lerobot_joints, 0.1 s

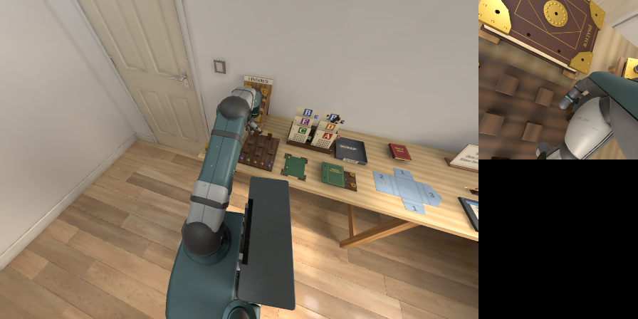R joints 98 52 67 51 -64, -49 -620 113, -52 20 -83, 65 -53 -54, 38, tips 16 10 117, 15 83 116, 6 44 75. Torso joints 679. Base. Head -82 52. Camera -49 98 774, 9 -61 -79, -99 -14 0
{"j1.pos": 97.8, "j2.pos": 52.3, "j3.pos": 67.2, "j4.pos": 51.1, "j5.pos": -64.4, "grip.pos": 40, "thumb_x.pos": 15.9, "thumb_y.pos": 9.9, "thumb_z.pos": 116.9, "index_x.pos": 15.4, "index_y.pos": 83.1, "index_z.pos": 115.9, "middle_x.pos": 6.2, "middle_y.pos": 43.5, "middle_z.pos": 74.7, "t1.pos": 679.3, "forward.pos": 0.0, "left.pos": 0.0, "turn_left.pos": 0.0, "pan.pos": -81.9, "tilt.pos": 51.9}

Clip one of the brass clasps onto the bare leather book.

{"j1.pos": 100.5, "j2.pos": 51.6, "j3.pos": 68.7, "j4.pos": 42.4, "j5.pos": -48.7, "grip.pos": 34, "thumb_x.pos": 14.9, "thumb_y.pos": 13.9, "thumb_z.pos": 107.9, "index_x.pos": 15.4, "index_y.pos": 79.1, "index_z.pos": 107.9, "middle_x.pos": 6.3, "middle_y.pos": 43.6, "middle_z.pos": 75.1, "t1.pos": 679.3, "forward.pos": 0.0, "left.pos": 0.0, "turn_left.pos": 0.0, "pan.pos": -81.8, "tilt.pos": 51.9}
